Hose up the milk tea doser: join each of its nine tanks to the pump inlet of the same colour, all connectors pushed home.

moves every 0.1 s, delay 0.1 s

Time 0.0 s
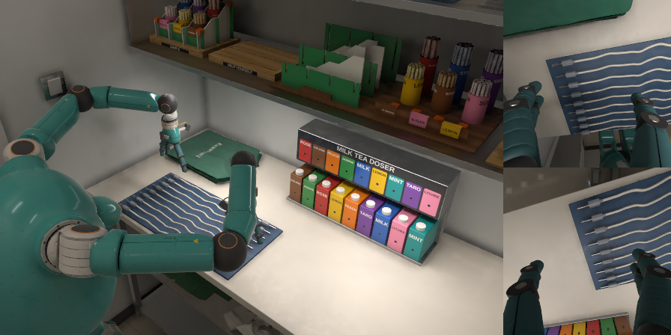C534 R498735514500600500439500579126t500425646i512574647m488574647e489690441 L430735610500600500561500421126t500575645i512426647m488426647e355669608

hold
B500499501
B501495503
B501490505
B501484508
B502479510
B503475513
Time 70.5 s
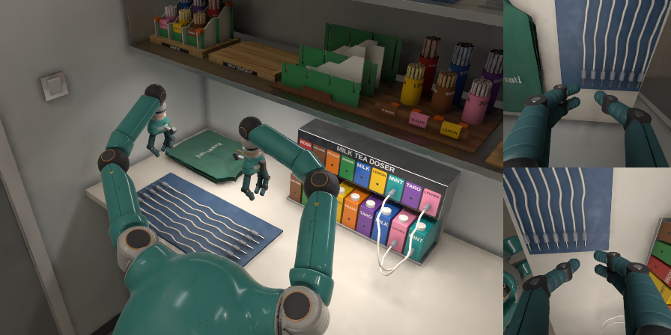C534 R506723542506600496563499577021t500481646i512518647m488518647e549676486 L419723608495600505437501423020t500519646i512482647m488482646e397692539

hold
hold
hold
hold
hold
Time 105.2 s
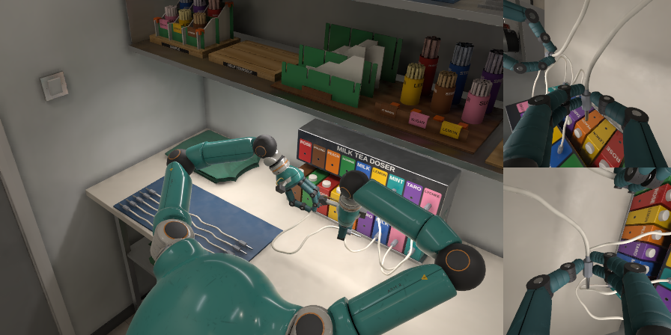C534 R570719493506593536538464585009t500488644i512512645m488514646e608670410 L549719518560574468433568531008t500513643i512489645m488486646e446702556

hold
hold
hold
hold
R500500499 L500501500
R505499494501497500500 L500508500
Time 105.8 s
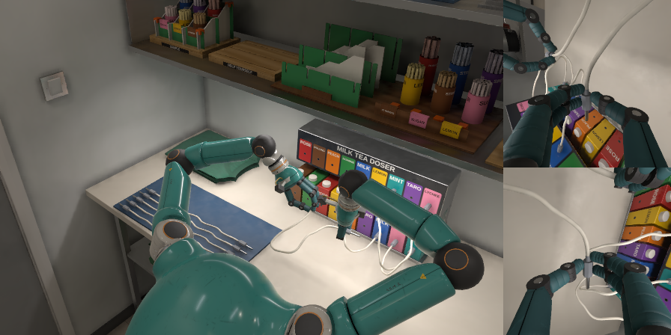C534 R569719494506593536538465586009t500488644i512512645m488514646e607670411 L549719518560573468433568531008t500513643i512489645m488486646e446702556

R511497488503494499500 L501516500
R516495482505491498500 L502524500
R520494477506488498500 L502531499
R524494474507486498500 L503537500500501500500
R526493472508485498500 L506538503500503499500
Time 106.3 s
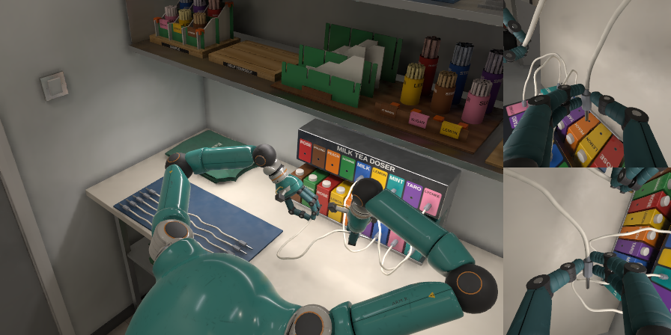C534 R576717486503590543525458587009t500488644i512512645m488514646e611675397 L549729518560573468433568531008t500513643i512489645m488486646e445707556

R526493471507485498500 L512536509501504498500e504519501
R526493472507485498500 L516532515501505497500e506519501
R527493473507485498500 L521526519501508495500e512521500
R527493474508485498500 L524522523501509494500
R528493477508484498500 L527518524500509494500
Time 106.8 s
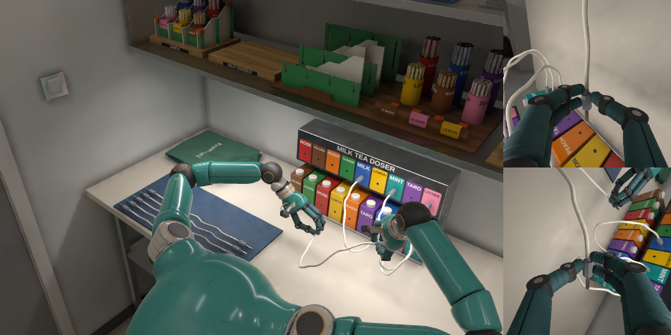C534 R591712471492583555499445583009t500488644i512512645m488514646e608687369 L556748524560571463440571537008t500513643i512489645m488486646e448719557

R529494482508484497500 L529516522500509494500
R529495491508485497500 L533512516501508495500
R530496500508485498500 L536510508501507496500
R530497511508487499500 L534506498501504497500
R527499520507489499500 L528503491
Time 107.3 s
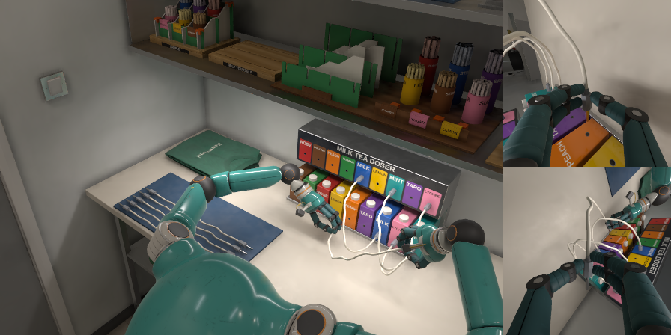C534 R606709464477574563474433569009t500488644i512512645m488514646e604691358 L573756533560565453454576546008t500513643i512489645m488486646e464729554

R521500521506491498500 L522500490501500499500e520497495
R517500519505494499500 L517500491e516496496
R512500514503496499500 L512500492
R508500509502497499500 L509499494
R505500506502498500500 L505500497
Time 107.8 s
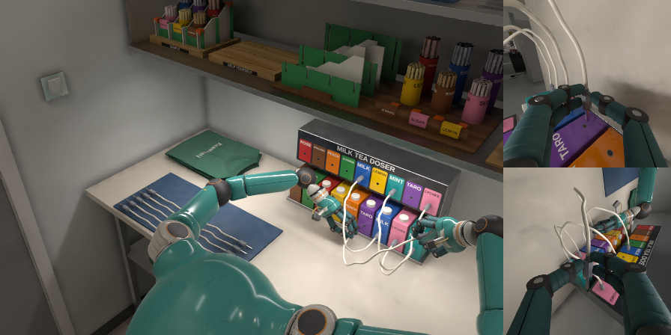C534 R617709474469568566463427558009t500488644i512512645m488514646e609690368 L585756528560564453456576548008t500513643i512489645m488486646e475729551

R502500503 L503500499
R501500501
hold
hold
L501500502t500483492i500513495m500515494
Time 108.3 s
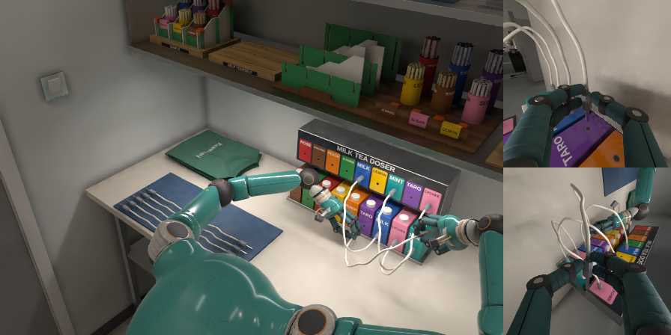C534 R619709476467567567462426556009t500488644i512512645m488514646e610690370 L587756527560564453456576548008t500513643i512489645m488486646e477729551

L503500505500499499500t500473484i500521490m500524488
L505500506501499499500t500471482i500522489m500526487
L505500506t500471482i500523489
L504499506
L504500505
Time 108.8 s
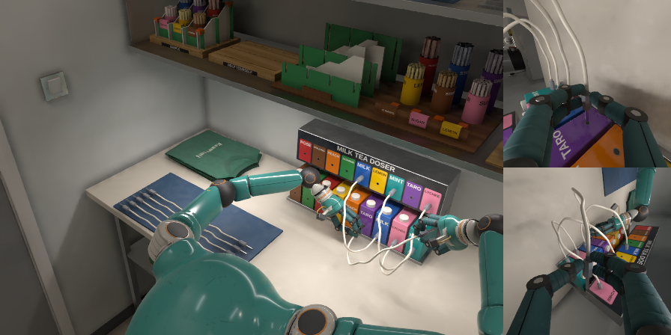C534 R619709476467567567462426556009t500488644i512512645m488514646e610690370 L589756530561564454456576548006t500512643i512489645m488487646e478729550

L503500504i500523488m500526487
L503500502
L502500502
hold
hold
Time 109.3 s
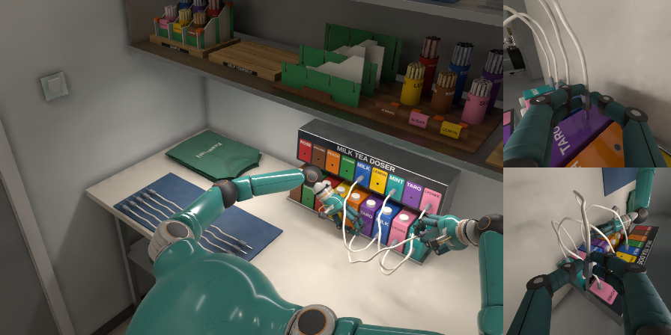C534 R619709476467567567462426556009t500488644i512512645m488514646e610690370 L590756532561564454456576548006t500512643i512489645m488487646e480729550

hold
L504500505t500467478i500526485m500530484
L508500510t500464474i500529483m500532481
L508500512500499499500t500464473i500530482m500533480
L508500515501497499500
L509500515
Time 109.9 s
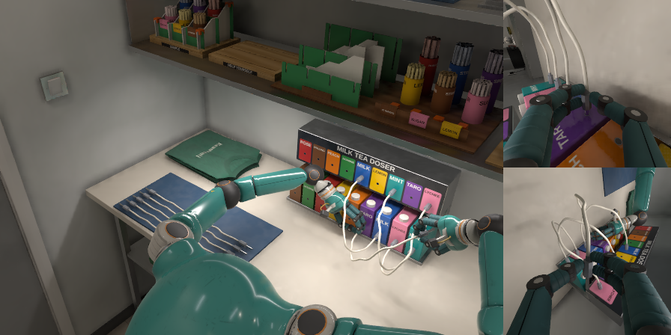C534 R619709476468567567462426556009t500488644i512512645m488514646e610690370 L592757534561564454457576548006t500511643i512489645m488487646e483729548

L511499517
Rt500514493i500490496m500487495 L509500514
L506503507t500470478i500527483m500530482
L503503501501499500500
L501503496500500500500
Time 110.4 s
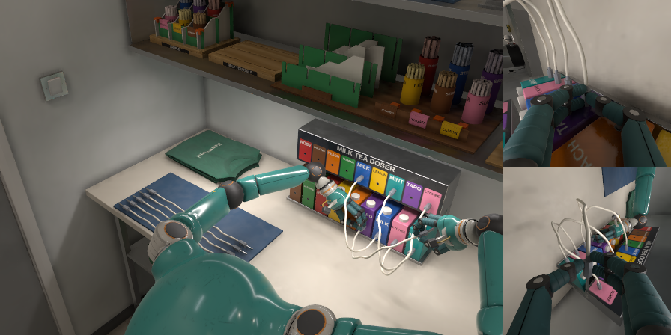C534 R618708475468567567462426555008t500488644i512512645m488514646e610690370 L594756538562564454456576548000t500506640i512491644m488489645e486728547

L501503496
hold
L501502496
hold
hold
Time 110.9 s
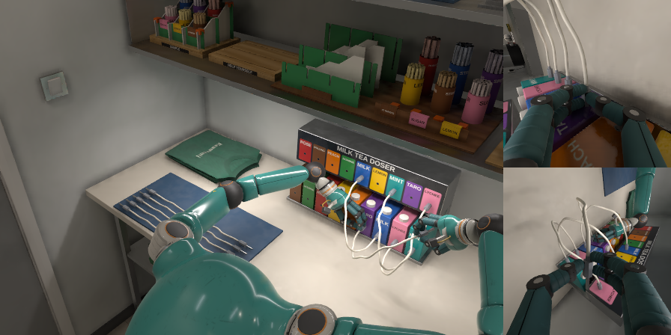C534 R619709476467567567462426556008t500488644i512512645m488514646e610690370 L594756538562564455456576548000t500506640i512492644m488489645e485728547

L501502497t500478486i500520489m500522488
L501501498t500496499i500504498m500506497
L500500498t500511505i500492502m500494502
L501501498500500500500t500513505i500489502m500492502
Lt500515505i500488503m500490502
L499501499t500511503i500495501m500495501
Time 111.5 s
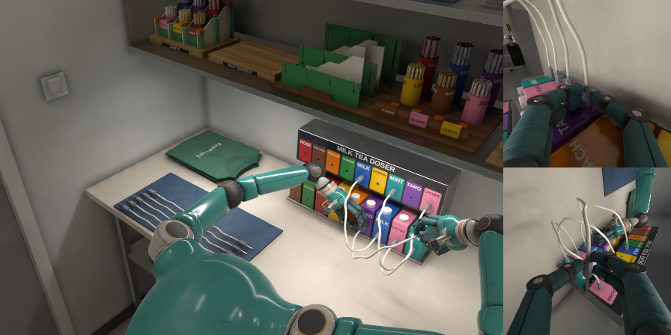C534 R619709476468567567462426556008t500488644i512512645m488514646e610690370 L594756537562564454456576548014t500516645i512485646m488485646e485728547

R500500500 L490496498t500502501e489496506
L480492497m500501500
L468491498t500497499m500501500
L458491500t500498499
L452489498
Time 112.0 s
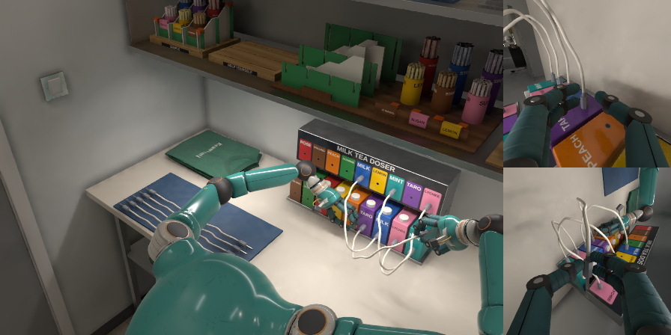C534 R619709476467567567462426556008t500488644i512512645m488514646e610689370 L583753536562564455456576548021t500520646i512482646m488482647e476727551

L451487492e451494511
L455483482e455488508
L461478474e463485505
L477479470
L495483472
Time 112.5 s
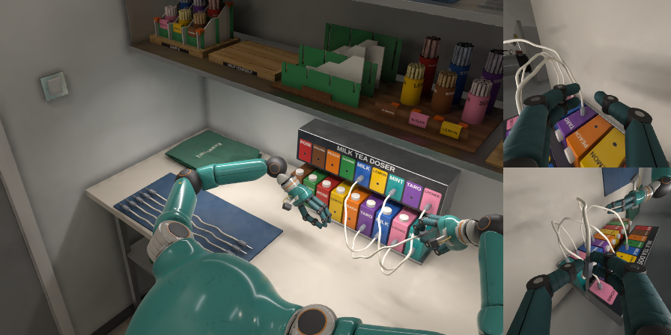C534 R619709476467567567462426556008t500488644i512512645m488514646e610689370 L559743528563564455456576547020t500519645i512482646m488482647e451723557

L521495486
L541509502
L542513507
L534511507
L524508506
